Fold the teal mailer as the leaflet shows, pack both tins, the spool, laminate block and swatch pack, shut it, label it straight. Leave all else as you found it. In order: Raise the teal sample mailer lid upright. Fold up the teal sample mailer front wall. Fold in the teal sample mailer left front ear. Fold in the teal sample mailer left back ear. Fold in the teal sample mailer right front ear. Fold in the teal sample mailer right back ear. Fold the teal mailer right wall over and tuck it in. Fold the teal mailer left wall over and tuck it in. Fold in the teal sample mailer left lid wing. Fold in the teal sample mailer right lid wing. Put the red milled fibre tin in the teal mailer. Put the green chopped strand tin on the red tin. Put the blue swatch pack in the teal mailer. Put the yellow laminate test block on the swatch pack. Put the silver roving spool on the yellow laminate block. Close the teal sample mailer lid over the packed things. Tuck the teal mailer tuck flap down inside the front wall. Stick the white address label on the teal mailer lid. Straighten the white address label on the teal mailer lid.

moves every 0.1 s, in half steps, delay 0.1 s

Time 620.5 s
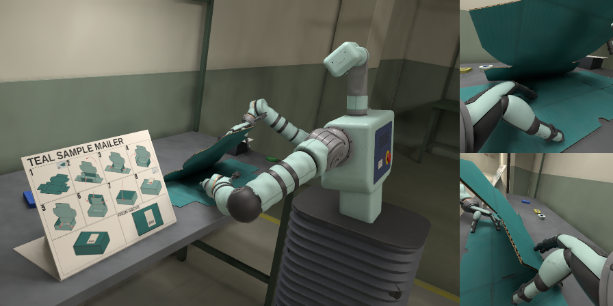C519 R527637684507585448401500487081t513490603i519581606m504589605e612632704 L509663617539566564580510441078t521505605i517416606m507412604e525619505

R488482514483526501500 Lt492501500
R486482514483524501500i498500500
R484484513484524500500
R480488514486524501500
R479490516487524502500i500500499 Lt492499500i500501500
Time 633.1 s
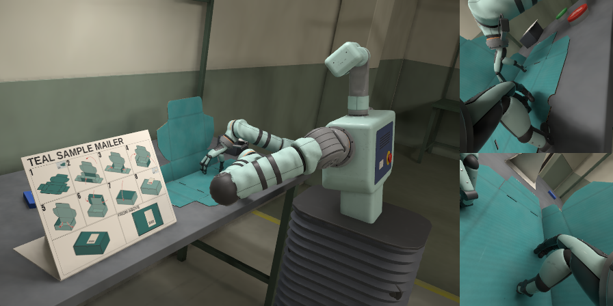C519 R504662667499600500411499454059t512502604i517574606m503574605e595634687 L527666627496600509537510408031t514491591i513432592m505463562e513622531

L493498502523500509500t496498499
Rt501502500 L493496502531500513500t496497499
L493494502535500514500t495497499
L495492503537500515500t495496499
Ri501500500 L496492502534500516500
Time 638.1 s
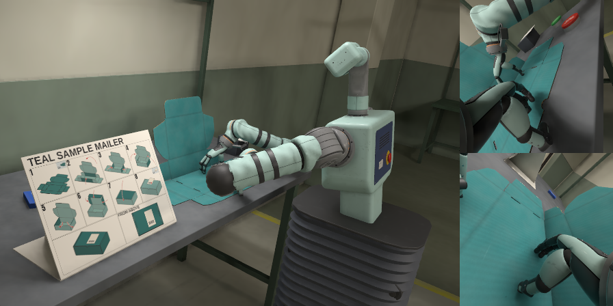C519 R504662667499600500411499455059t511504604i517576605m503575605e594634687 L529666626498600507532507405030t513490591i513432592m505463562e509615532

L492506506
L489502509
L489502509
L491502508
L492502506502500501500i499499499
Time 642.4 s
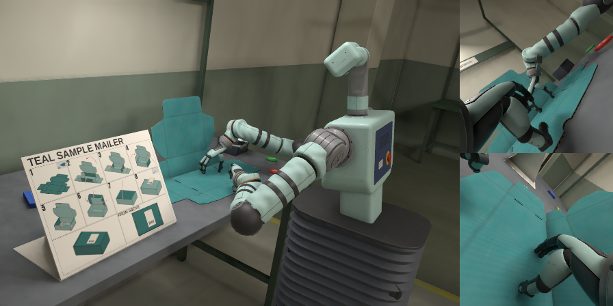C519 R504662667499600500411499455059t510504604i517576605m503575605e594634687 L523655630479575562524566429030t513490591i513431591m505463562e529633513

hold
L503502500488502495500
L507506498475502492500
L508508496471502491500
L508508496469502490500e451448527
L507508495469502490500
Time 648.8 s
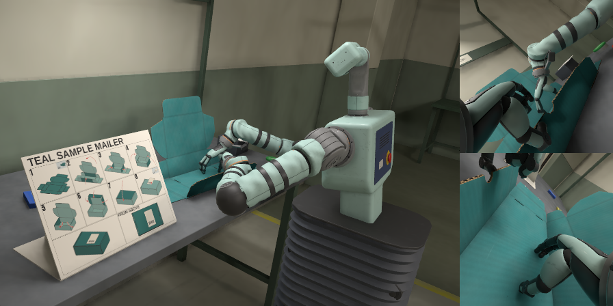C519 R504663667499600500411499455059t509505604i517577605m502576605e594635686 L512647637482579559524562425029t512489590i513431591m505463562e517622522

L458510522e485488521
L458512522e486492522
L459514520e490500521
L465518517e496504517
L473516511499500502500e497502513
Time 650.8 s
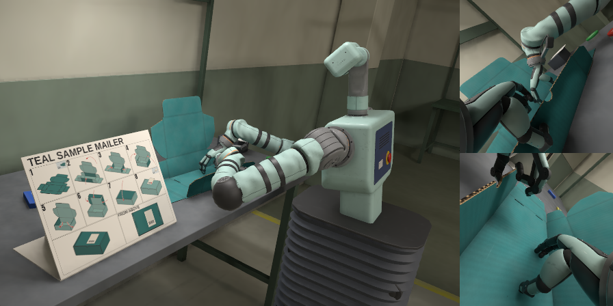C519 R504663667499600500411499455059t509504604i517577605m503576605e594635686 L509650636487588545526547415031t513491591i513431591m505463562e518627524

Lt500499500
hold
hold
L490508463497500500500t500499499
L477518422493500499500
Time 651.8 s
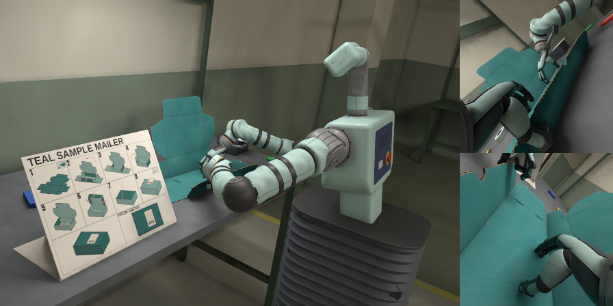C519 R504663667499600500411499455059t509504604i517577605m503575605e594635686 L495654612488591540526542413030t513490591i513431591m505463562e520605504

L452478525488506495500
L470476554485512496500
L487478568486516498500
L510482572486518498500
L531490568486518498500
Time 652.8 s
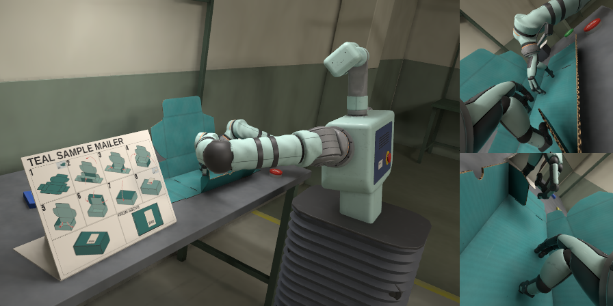C519 R504663667499600500411499455059t510504604i517577605m503575605e594635686 L499650632499598522504522403030t512490591i513431591m505463562e506598530

L516504503
L507502501498500499500
hold
Lt501500500
hold
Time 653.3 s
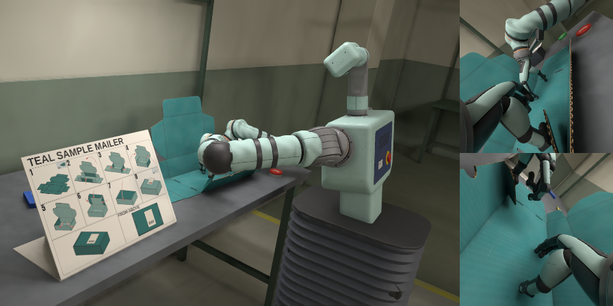C519 R504663667499600500411499455059t510504604i517577605m503575605e594635686 L502651633499598521503521402030t512490591i513431591m505463562e506598530

L493498505500498500500
L464496524500486497500e494498526
L433496542501476493500t501501500
L419496539502472491500
L419500521502470491500
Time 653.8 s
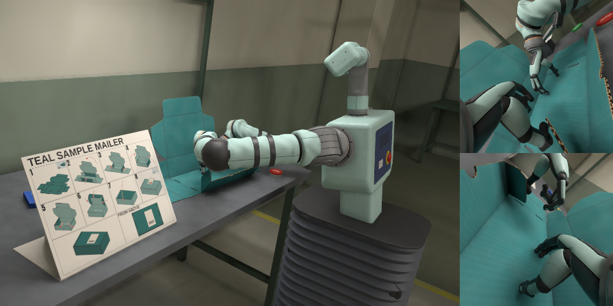C519 R504663667499600500411499455059t510504604i517577605m503575605e594635686 L490651639501598521519521404031t513490591i513431591m505463562e504599537

L433500496501472496500
L448502477500474497500t499500500
L455504470500474497500
L458504467498476496500
L463504466498476496500
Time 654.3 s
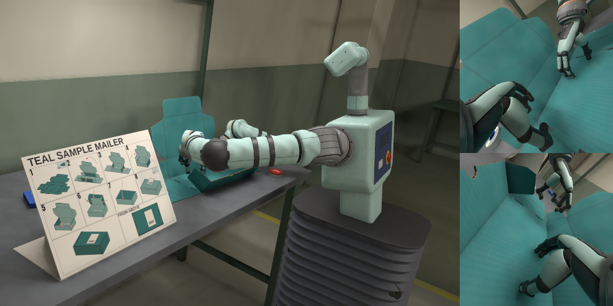C519 R504663667499600500411499455059t510504604i517577605m503575605e594635686 L475652634500598521542519411031t513490591i513431591m505463562e504599535

L467504464500474497500
L469504463498472499500
L469504463498474499500
L463506466500476497500
L456508471500478497500
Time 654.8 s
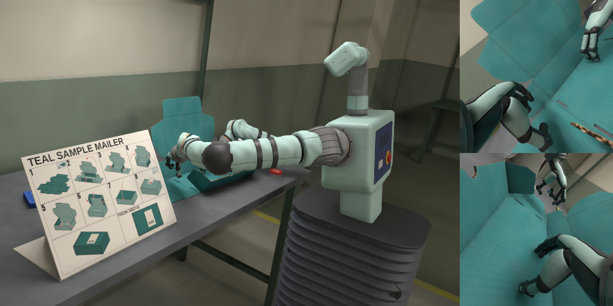C519 R504663667499600500411499455059t510504604i517577605m503575605e594635686 L466653623498598521563517424031t513490591i513431591m505463562e506599529

L455506472500478497500
L453506475501480496500
L444506489504484493500
L440506506505486491500
L451506530504490493500
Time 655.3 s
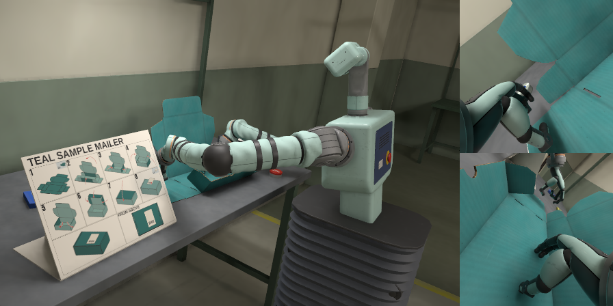C519 R504663667499600500411499455059t510504604i517577605m503575605e594635686 L451655619501597523576515437031t513490591i513431591m505463562e505600532

L474506549504496495500
L507512556507504495500
L534514550510510495500e499514526
L547502516508514496500e500500487
L550484482504516501500
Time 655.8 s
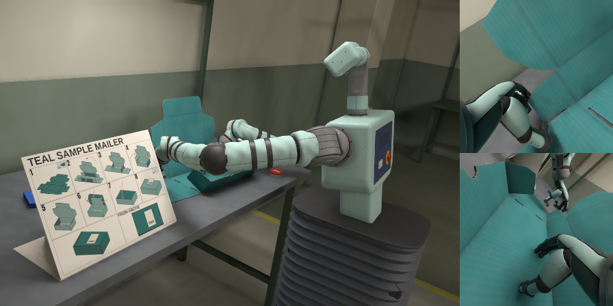C519 R504663667499600500411499455059t510504604i517576605m503575605e594635686 L454657629506595529574515435032t513490591i513429591m505463563e504603539

L558482478500524506500i500502500
L563482491495532509500i501504500
L567486507490532512500i501505500
L565490519487528515500i501505500
L559500526484528515500
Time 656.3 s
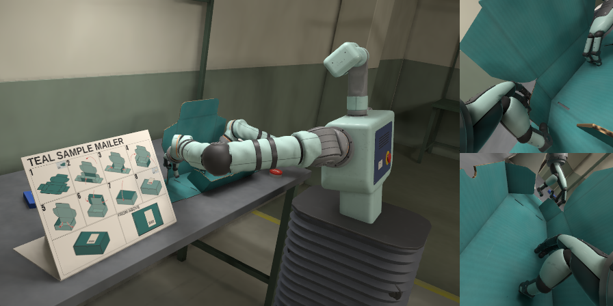C519 R504663667499600500411499455059t510504604i517576605m503575605e594635686 L469653627503597523554518418030t513490591i513432592m505463562e505599531

L554510532483530514500
L541518535484532513500
L529520537485534508500i500499500
L516522537486536507500
L507520538488536508500i500498500
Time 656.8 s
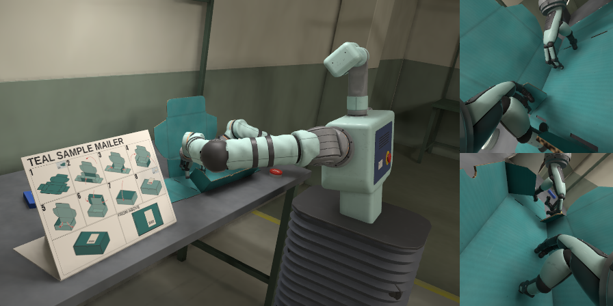C519 R504663667499600500411499455059t510504604i517577605m503575605e594635686 L479658636496600509524509403029t513490591i513433591m505463562e504600541

L498516530489534507500
L492512525491534508500
L490512521493530505500
L492504512494524500500i499498500
L503466497496514502500
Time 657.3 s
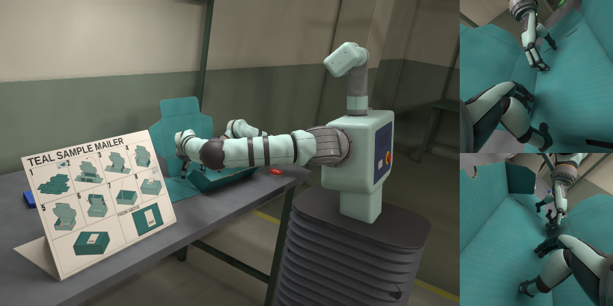C519 R504663667499600500411499455059t510504604i517577605m503575605e594635686 L478661642494600503495502400030t513490591i513432591m505463562e504604551

L513426482
L517414467
L517422459500502503500
L517444467501506514500i500501500
L519468477503512524500
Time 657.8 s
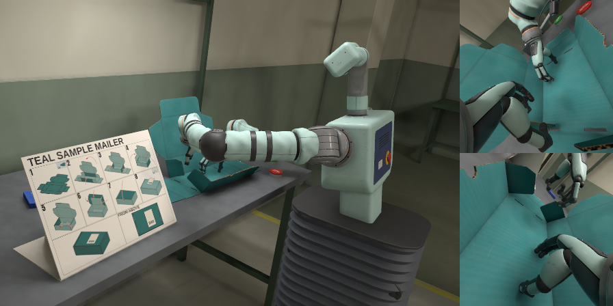C519 R504662667499600500411499455059t510504604i517577605m503575605e594635686 L482642634487599504490502401031t513490591i513431591m505463562e503593540

L521478481505514528500e506480465
L521480481504514529500
L520480483504516529500
L520482483504516529500
L520480483504514529500
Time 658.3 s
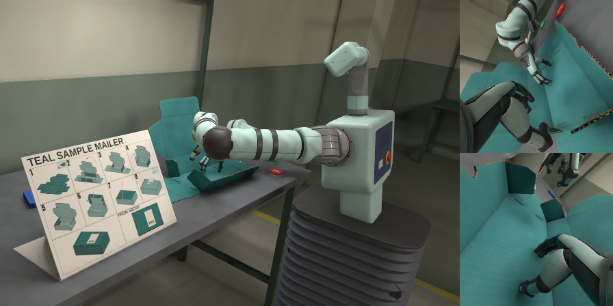C519 R504662667499600500411499455059t510504604i517577605m503575605e594635686 L486637628460591512475502403030t513490591i513431591m505463562e505588530

L520480486505514528500
L513490490503510518500
hold
hold
hold
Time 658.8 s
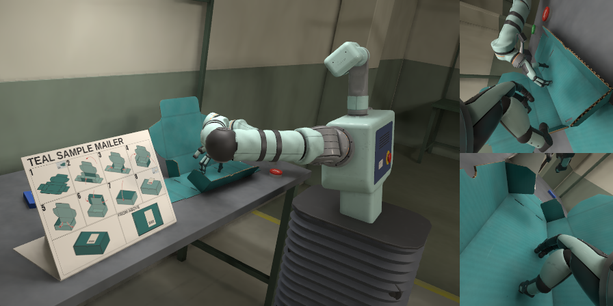C519 R504662667499600500411499455059t510504604i517577605m503575605e594635686 L489634626449584517469500405030t513490591i513431591m505463562e506587525

hold
hold
hold
L499500502
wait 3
Le500512500
Le501534498
Le503552500
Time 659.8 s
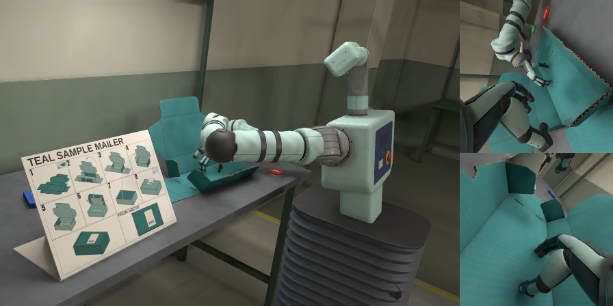C519 R504662667499600500411499455059t510504604i517577605m503575605e594635686 L489634626449585517469500405030t513490591i513431591m505463562e506591525

Le506560502
L500500503e508564506
Le509560508
hold
hold
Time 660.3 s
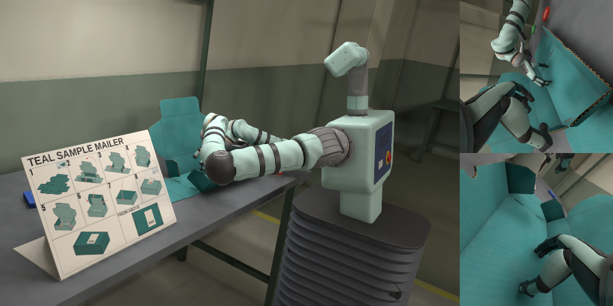C519 R504662667499600500411499455059t510504604i517577605m503575605e594635686 L489634626450585517469500405030t513490591i513431591m505463562e508605526

hold
Li500499501
Lt501502504i500496506m500500506
Lt502508511i502489512m499493525
Lt501515512i503483511m498469539
Lt500517508i504486506m499450534
Li504494501m499455517
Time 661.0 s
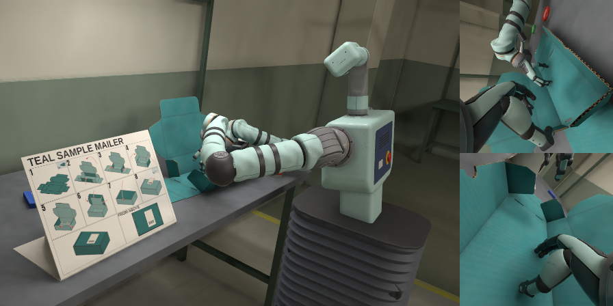C519 R504662667499600500411499455059t510504604i517577605m503575605e594635686 L489634626449585517469500405058t514501603i515415604m504448596e508605526

Lt499505500i502498500m500477503
Lt499502500i501499500m500490500
Lm500496500
hold
L498500499502502504500t500495501i500504501m500505499
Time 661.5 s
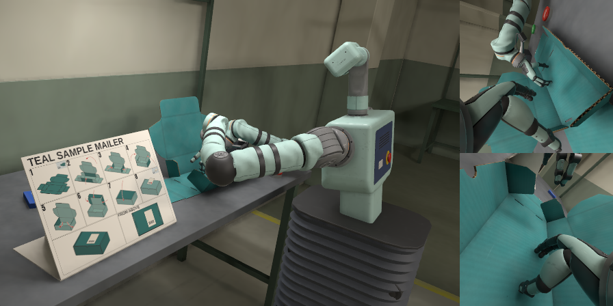C519 R504662667499600500411499455059t510504604i517577605m503575605e594635686 L489634626449585517469500405081t513510603i517411604m503411606e508605526

L497500495507512514500t500490501i500510501m500511500e510516482
L494500492512520523500t500485501i500512501m500512500
L492500491515520526500t500494501i500506501m500501500
L494500492515520526500t500489501i500506501m500503500
L494500492512522526500t500498500i500502500m500504500
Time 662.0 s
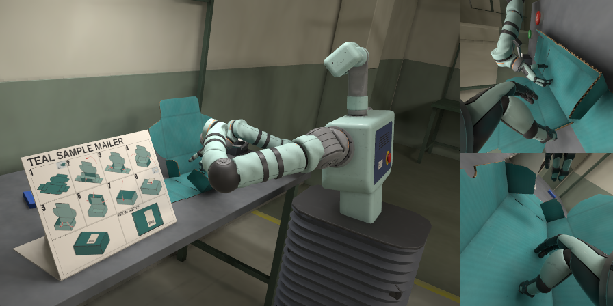C519 R504662667499600500411499455059t510504604i517577605m503575605e594635686 L487634625439573532456502410064t513498605i517422606m503420605e512608518

L492502491512522526500t500500499i500501499m500505500
L492502491515522526500t500501499i500500499m500504500
L491516495512518523500i500502500
L487550502507510514500t500489500i500506500m500504500
L485572511503504505500t500499500i501500500m500501500
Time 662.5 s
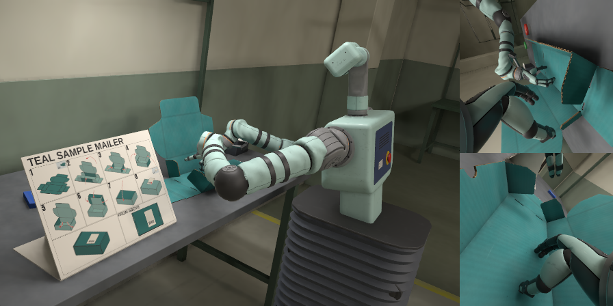C519 R504662667499600500411499455059t510504604i517577605m503575605e594635686 L485637623433553551439500421056t513495605i517426606m503426605e516611513

L484566515i501500500
L484548515i500499500
L486532514
L484522513
L483518514t500501500
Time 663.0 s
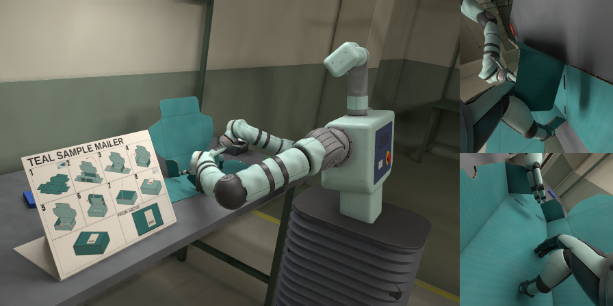C519 R504662667499600500411499455059t510504604i517577605m503575605e594635686 L480651626433552553438500421054t513494605i518427606m503427605e516617518

L483518514
L483520517
L482524519
L478520520
L480518520
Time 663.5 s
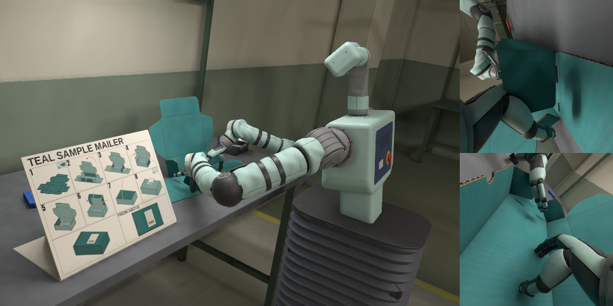C519 R504662667499600500411499455059t509505604i517577605m503576605e594635686 L475655631433554552439500421055t513495604i518427606m503427605e513618525

L484512518
L491508513
Lt500499500
hold
hold
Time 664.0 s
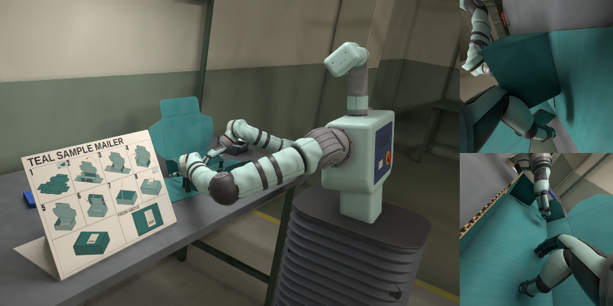C519 R504663667499600500411499455059t510504604i517577605m503575605e594635686 L472657634433553552439500421055t513495604i518427606m503427605e513620528

Li500503500m500505500
Li500504500
Li500504500m500505500
Li500504500m500505500
Li500504500m500505500
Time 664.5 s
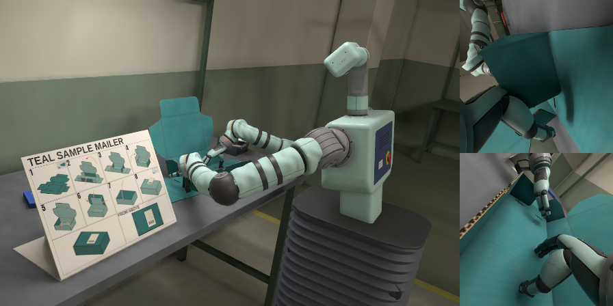C519 R504663667499600500411499455059t510504604i517577605m503575605e594635686 L472657634433553552439500421050t513495604i518432606m503433605e513620528

Li500505500m500505500
Li500505500m500505500
Li500506500m500505500
Li500506500m500505500
Li500506500m500505500
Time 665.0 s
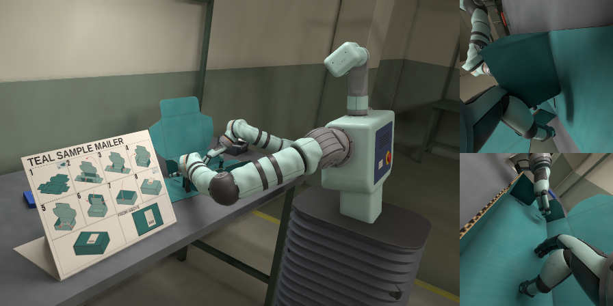C519 R504663667499600500411499455059t510504604i517577605m503575605e594635686 L472657634433553552439500421041t513494604i518440606m503441605e513620528

Li500506500m500505500
Li500506500m500505500
Lt500501500i500506500m500505500
Li500507500m500505500
Li500507500m500505500
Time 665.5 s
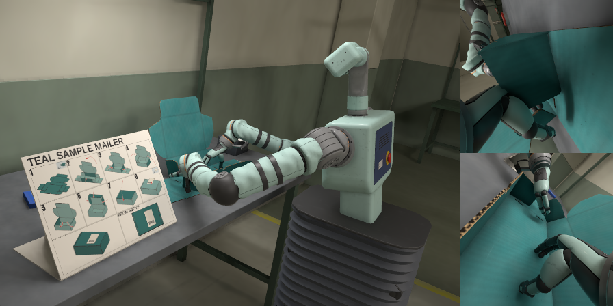C519 R504662667499600500411499455059t510504604i517577605m503575605e594635686 L472657634433553552439500421034t513495604i518449606m503448606e513620528

Li500507500m500506500
Li500507500m500506500
Lm500506500
Lt500495500m500501499
Lt500487499i499507497m500501498
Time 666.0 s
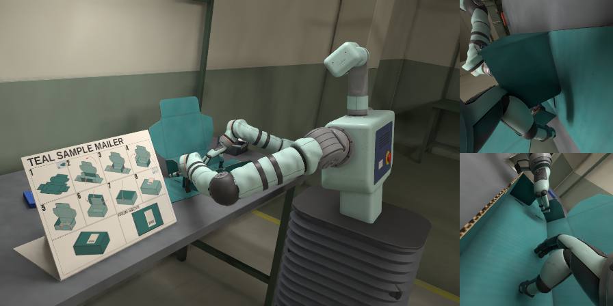C519 R504663667499600500411499455059t510504604i517577605m503575605e594635686 L472657634433553552439500421024t513495604i517459605m503456605e513620528

Lt501478498i499510495m500504497
Lt502473494i499513492m500507496
Lt501480495
Lt501480494i498511493m501510498
Li498513492
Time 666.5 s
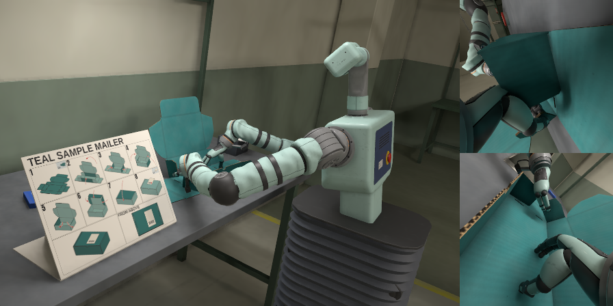C519 R504662667499600500411499455059t510504604i517577605m503575605e594635686 L472657634433553552439500421000t513476603i517466602m504464601e513620528

Li498514492m501507499
L502502501t502480493
L503506500498502499500
L504512498492500491500
L505518497487500481500
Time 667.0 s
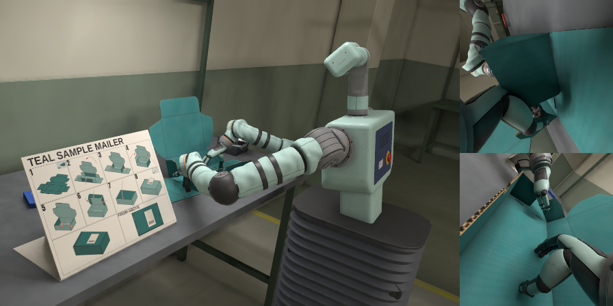C519 R504662667499600500411499455059t510505604i517577605m503576605e594635686 L472657634435556551438500421000t513477603i517468602m504466603e512619528

L505522494483500477500
L505522494483500477500i498512493m501506496
L507520495484500479500
L504518495486500483500i498511493m501508495
L503512497492498491500
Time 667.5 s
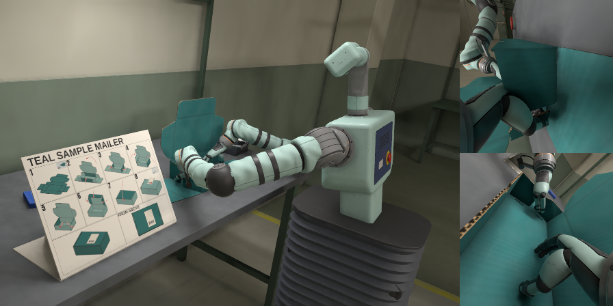C519 R504662667499600500411499455059t510505604i517577605m503576605e594635686 L474662632449575541438500422000t511477603i517468601m504465603e509615532

L503508497
L501506498500500500500t506480493
hold
L501506498
R509514502498502499500 Lm501509494
R515478504498506499500t503497501i501500500m501502501 L501510498
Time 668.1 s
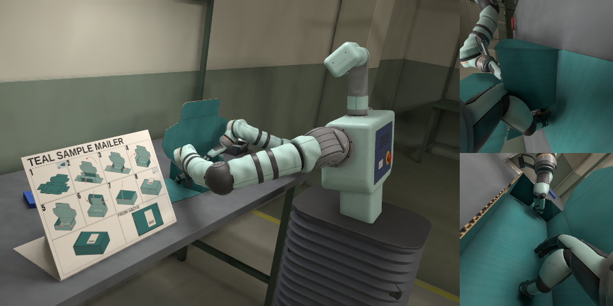C519 R504662667499600500411500455059t509505604i517577605m503576605e595635686 L474662632450577540438500421000t511477603i517468601m504465603e509614533

R525440508497512503500t503494501i500503500m501503501
R537420513495522509500t501494500i500505500m500504500 Lt507479493i498509494
R547426519495530512500
R549434526495530512500
R547452540496528515500
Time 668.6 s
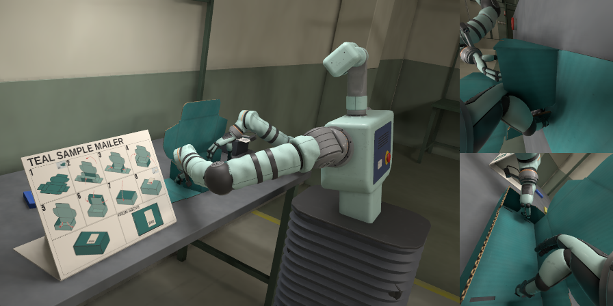C519 R513646671492600499404492472069t513499605i518581606m503580605e603636694 L474662632450577539438500422000t512478603i517468601m504465603e509614533

R541480566496524517500e561526518
R536502588496520520500e571532513 Lt507479493m501510493
R535510595496518523500e575530511
R529516593498518521500e568526503
R513532587499518520500e549524492
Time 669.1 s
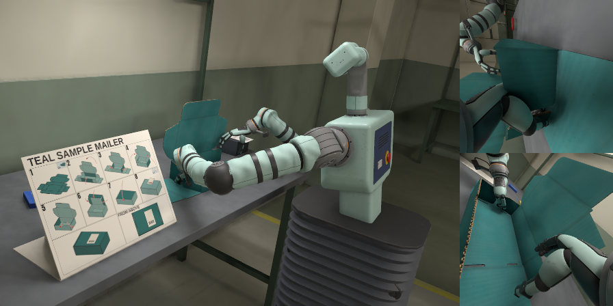C519 R522643691473596498404472493070t513498605i518581606m503581605e622644698 L474662632450577539438500422000t512478603i517468601m504465603e509614533

R495548580500516518500e533522486
R485556576501514517500e517520483 Lt508479493m501510492
R476550556501510514500
R465528504501506508500
R463506469
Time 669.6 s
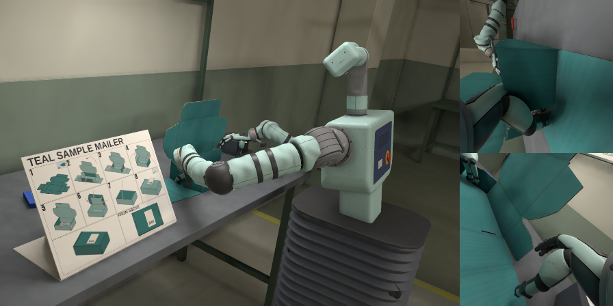C519 R519656710458591501409458504070t513498604i518581606m503581605e625648694 L474662633450577539438500422000t512478603i517468601m504465603e509614533

R478498473
hold
Lt509479493i498509495m501511492
hold
hold
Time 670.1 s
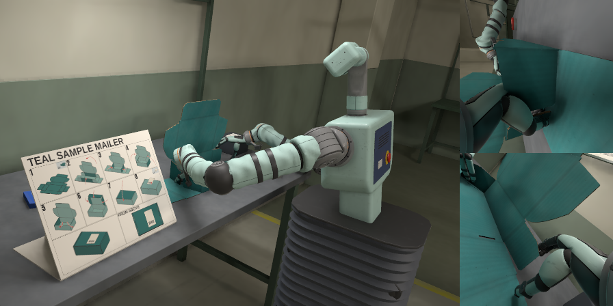C519 R515656706458591502410458505070t513498604i518581606m503581605e622648692 L474662632450577539438500422000t512478603i517468601m504465603e509614533

hold
R500498497
R498498496 Lm501512491
hold
hold
R529498478
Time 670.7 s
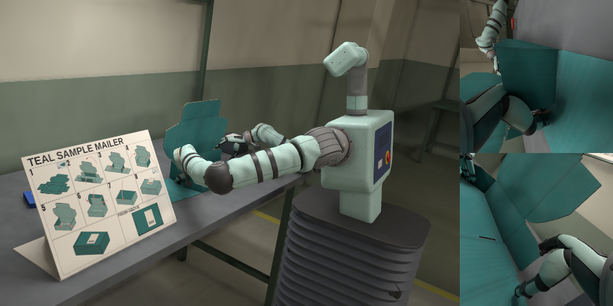C519 R515656706458591502409458505070t513498604i518581606m503581605e622648692 L474662632450577539438500422000t513478603i517468601m504465603e509614533

R557498454500502500500
R553496437500510494500
R534496429498518487500i500499500e501532443 Lt509479493m502513490
R515492426497522482500e470526433
R502490426497526479500e452512446
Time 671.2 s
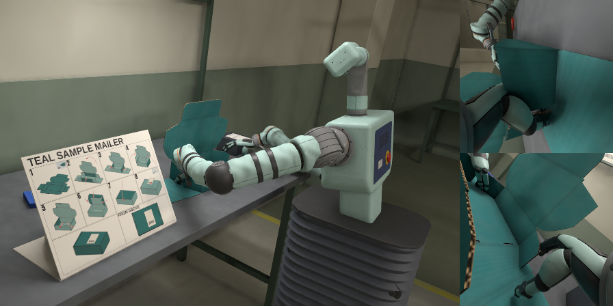C519 R525656692464593505408463514070t513498604i517581605m503581605e627657680 L475662632450577539438500422000t513478604i517468601m504465603e509614533

R489488430495528478500i501499500e439494469
R486488446494526476500e437482488
R512488495494522479500e468480520
R542490541494520482500e499488528 Li499508495
R548494549491524482500e502498504 L501508498
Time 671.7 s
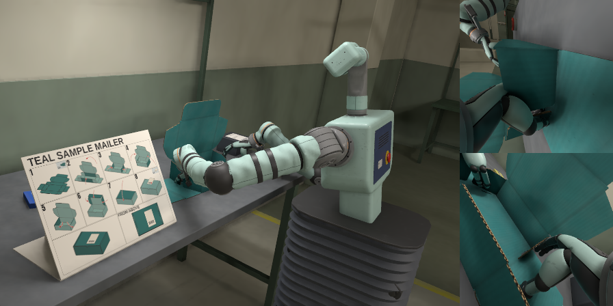C519 R527653682484599506409483537070t513498604i518580605m503581605e617654679 L474662632450577539438500422000t513478604i517469601m504465603e509614533

R541500538490530484500e495500496
R537502531490532484500e493498502
R537502524492530485500e495498503
R543500492495518490500e510506495 Lt510479493i499507496
R542498457e519512487
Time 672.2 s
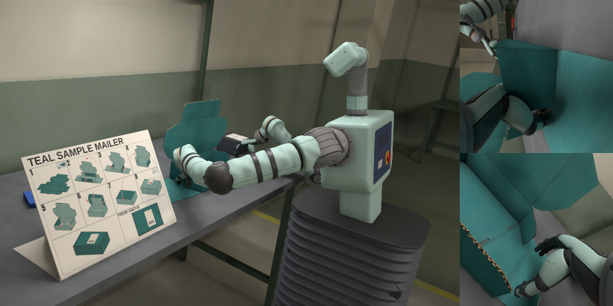C519 R539654690498600500421499561070t513498604i518580605m503581605e618655678 L474662632450577539438500422000t513478604i517468601m504465603e509614533

R506496437503492500500e504502498
R465496439505486504500e480486512
R440496478503490503500e462476523
R429498513e455468528
R429498516
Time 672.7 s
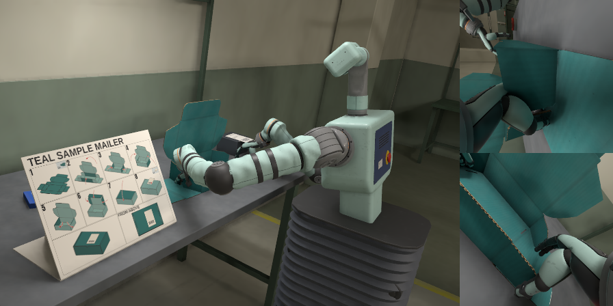C519 R533653680498600503418497556070t513498604i518580605m503581605e612651681 L474662632450577539438500422000t514478604i517468601m504465603e509614533

R435496502
R441498486
R453498481499500502500 Lt506479493i499508495
R502500504497506500500
R548502536495512496500t502502501
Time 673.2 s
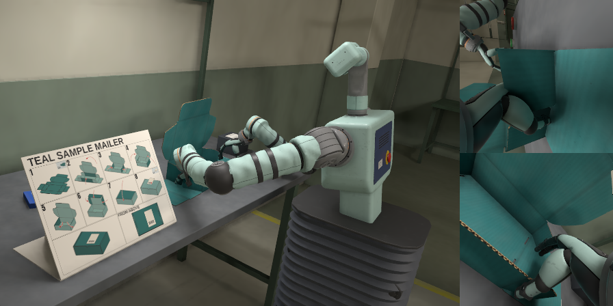C519 R519653679498600502418497557071t512496604i518580605m503581605e604646680 L474662632450577539438500421000t517478604i517467602m504468601e509614533

R560500556498510496500
R549498557t500501500 Lt504480493
R527498536
hold
R502498501
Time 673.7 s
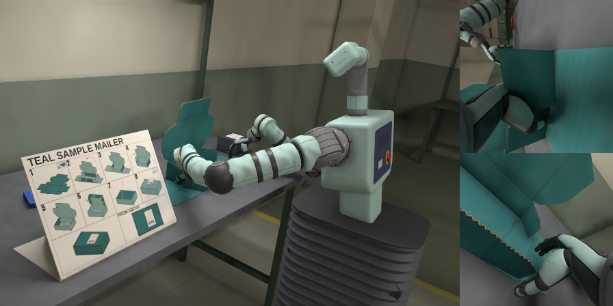C519 R530654691500600500421500561069t513499605i518580605m503581605e611649683 L474662632450577539439499421000t517478604i517467602m504468601e509614533

hold
Lt503480494
hold
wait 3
Re500492516 Lt502480493
R500496500e507474548
